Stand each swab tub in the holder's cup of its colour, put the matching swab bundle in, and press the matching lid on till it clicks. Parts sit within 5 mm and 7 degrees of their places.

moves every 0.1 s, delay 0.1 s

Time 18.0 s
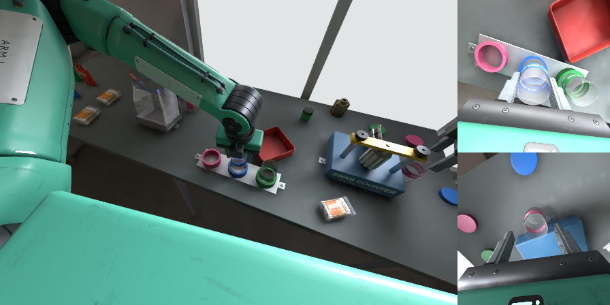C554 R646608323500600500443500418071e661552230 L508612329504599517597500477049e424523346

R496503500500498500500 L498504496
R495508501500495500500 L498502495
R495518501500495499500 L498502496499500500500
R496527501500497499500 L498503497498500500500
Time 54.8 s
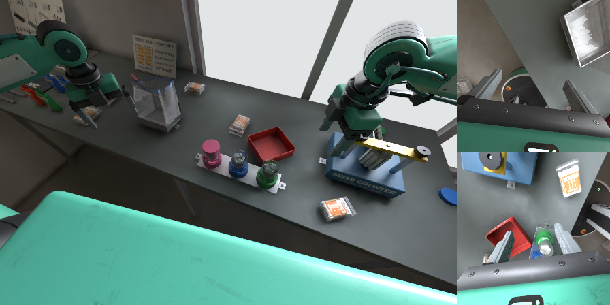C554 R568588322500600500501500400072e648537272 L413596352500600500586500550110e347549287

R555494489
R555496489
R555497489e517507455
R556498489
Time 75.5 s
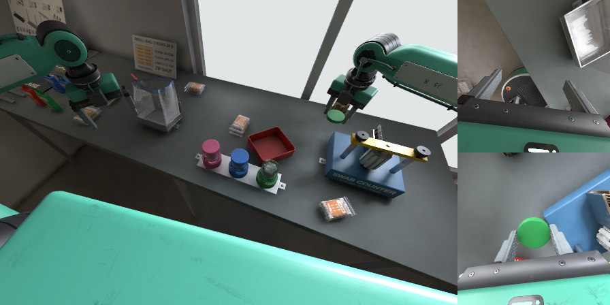C554 R585607364506600505571500429055e638547287 L413596352500600500586500550110e347548287

R452495474502500498500
R454497472502500498500
R455497469502500498500
R456496467503500498500
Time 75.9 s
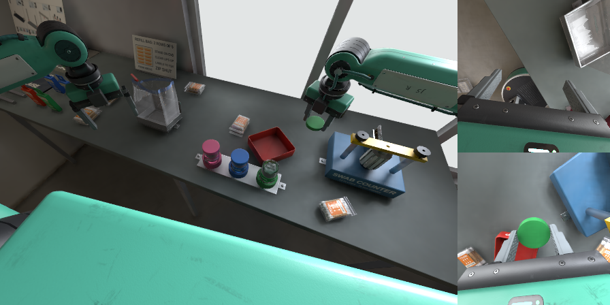C554 R564606352509599508570500429055e634545292 L413597352500600500586500550110e347548287

R458496465503500498500
R459497464502500498500e480492517
R461497462502500498500
R462497460502500498500
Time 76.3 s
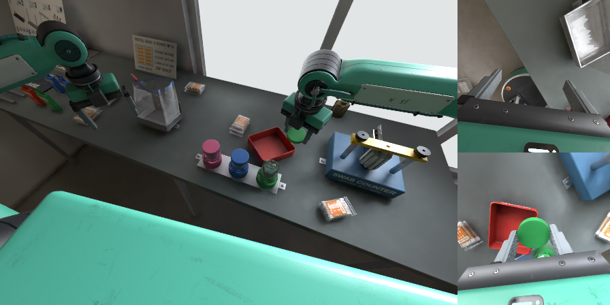C554 R546604338512598512570500429055e626542299 L413597352500600500586500550110e347548287

R464498459502500498500
R468500461502500498500
R476502469501500498500
R484503478
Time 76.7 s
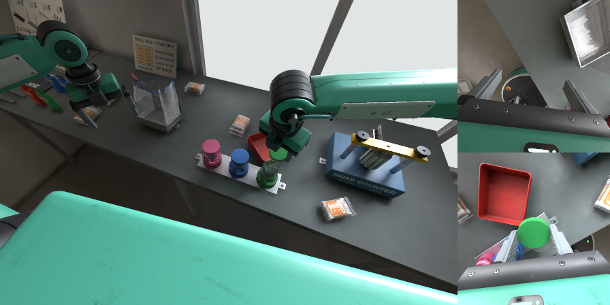C554 R532604321516597516570500429055e615540306 L413597352500600500586500550110e347548287

R493503488500500500500
hold
hold
hold
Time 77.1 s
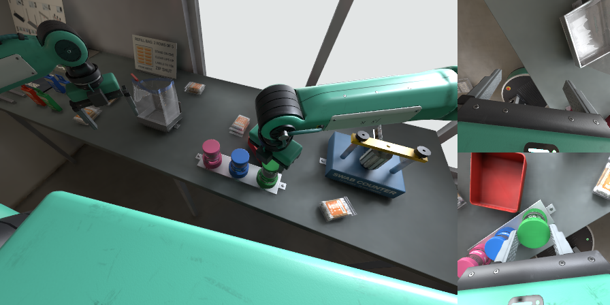C554 R529605317516597516570500429055e613540307 L413597352500600500586500550110e347548287

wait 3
R501499499
hold
hold
R502504500
R503508500
R503511500
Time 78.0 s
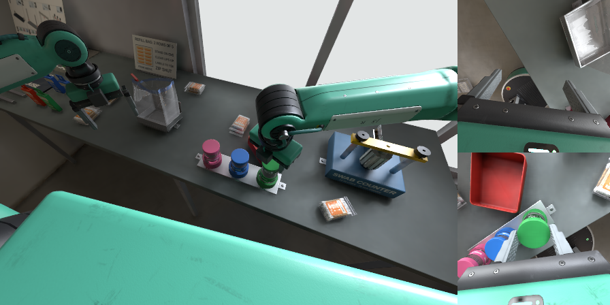C554 R530606318516597516570500429055e614541307 L413597352500600500586500550110e347548287

R502510500
R501508499
R500505499
R501503500
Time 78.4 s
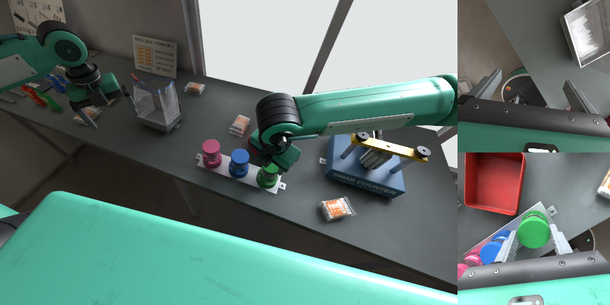C554 R530610318516597516570500429055e614544307 L413597352500600500586500550110e347548287

R503501501
hold
R502500500500500501500
R502502500496500504500
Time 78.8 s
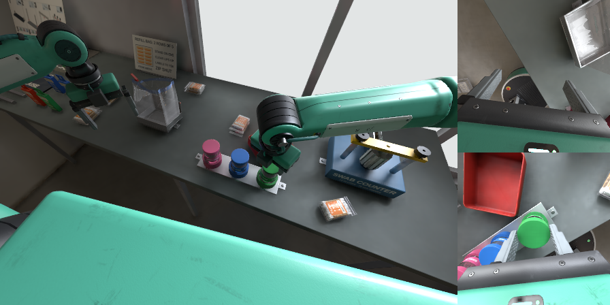C554 R531611318516597516570500429055e615544307 L413597352500600500586500550110e347548287

R502503500492500508500
R501503499490500511500
R501503499490500511500
R500504498493500507500
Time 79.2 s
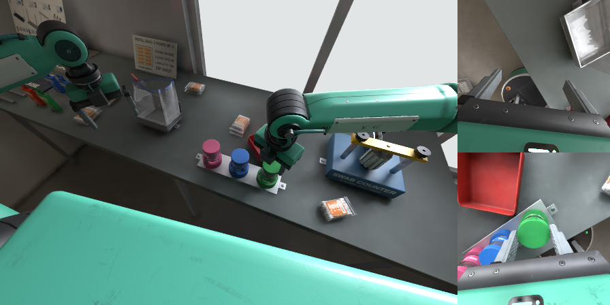C554 R531612319504600504570500429055e622550303 L413597352500600500586500550110e347548287

R500504498
R500505498e498500501
R501507499
R502510499
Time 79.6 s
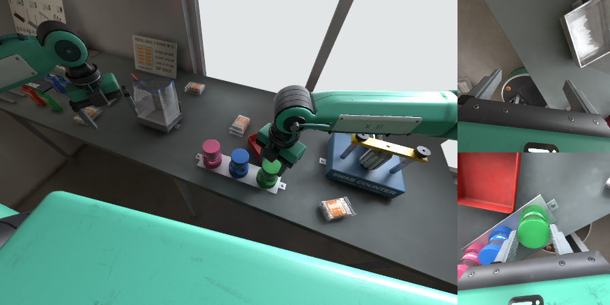C554 R530614319500600500570500429055e622551302 L413597352500600500586500550110e347548287

R502513499
R502514499
R502513499
R502507499
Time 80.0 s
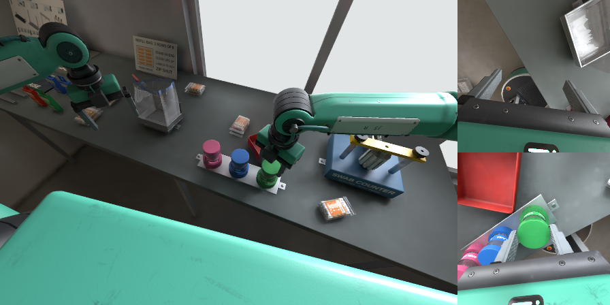C554 R530615319500600501571501429055e622552303 L413597353500600500586500550110e347548288

R502501499
R502500499
hold
R502500498
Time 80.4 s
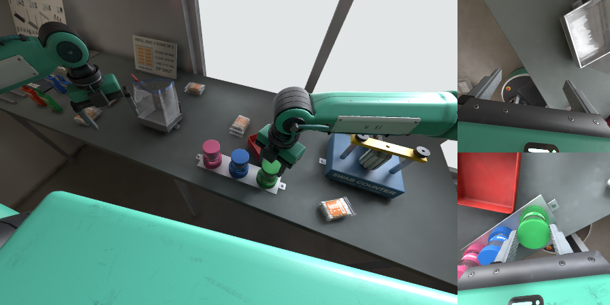C554 R530614319500600500570500429055e622551302 L413597352500600500586500550110e347548287

hold
R502500499500500499518
hold
hold
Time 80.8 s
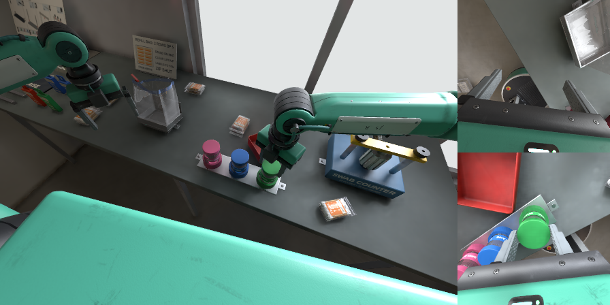C554 R531615319500600500570500429071e623551302 L413597352500600500586500550110e347548287

hold
hold
hold
R500499499
R500493498
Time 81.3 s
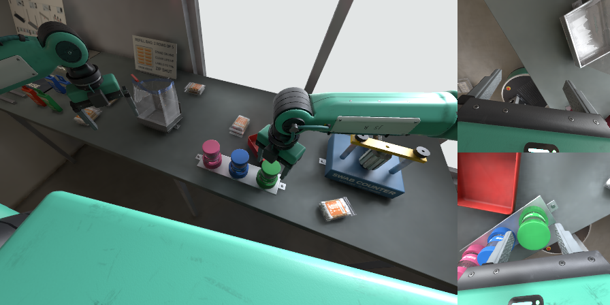C554 R531615319501600500570499429073e622551302 L413597352500600500586500550110e347548287

R499486496501500500507
R494477492
R489469487500500501515
R485464483
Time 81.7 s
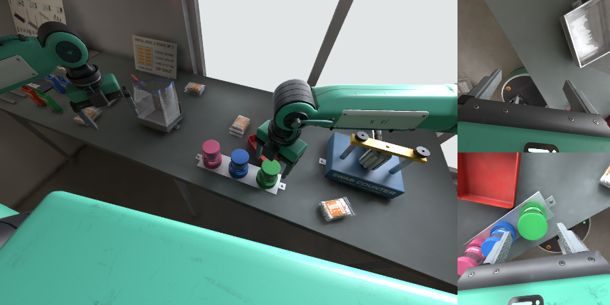C554 R528606316500600500570500429095e621546303 L413597352500600500586500550110e347548287

R482464480500500500515
R481466479e482476508
R481469479e482476507
R485476482
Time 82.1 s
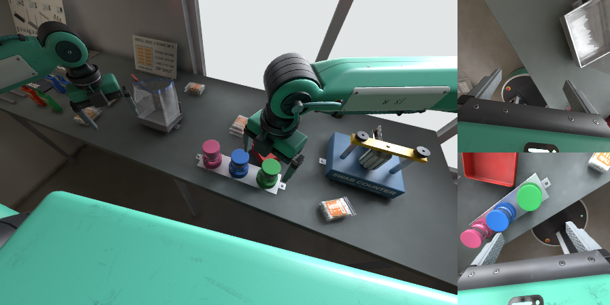C554 R520591308500600501570500429110e614536306 L413597352500600500586500550110e347548287

R490483487
R495491493
hold
hold
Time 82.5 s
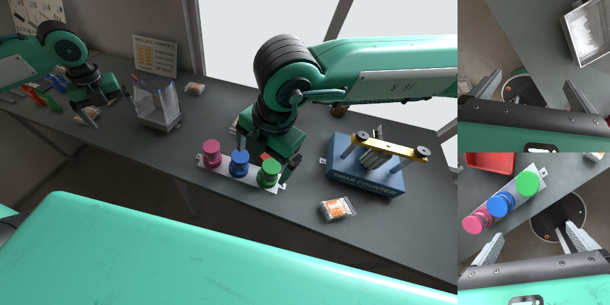C554 R517587305500600500570500429110e610533307 L413597352500600500586500550110e347548287

hold
R501499498
hold
hold
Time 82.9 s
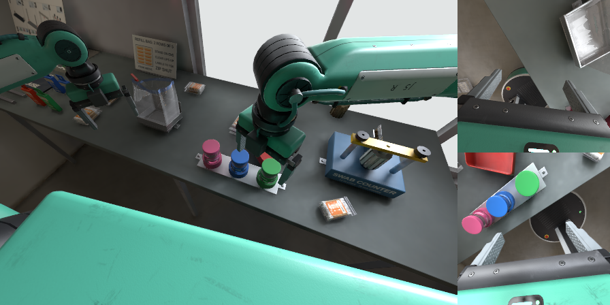C554 R517586304500600500570500429110e611533307 L413597352500600500586500550110e347548287

hold
hold
hold
hold
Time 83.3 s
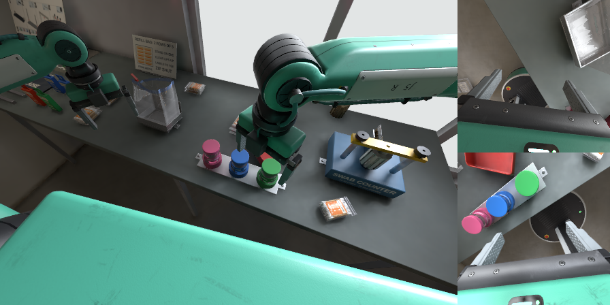C554 R517586304500600500570500429110e611533307 L413597352500600500586500550110e347548287

done
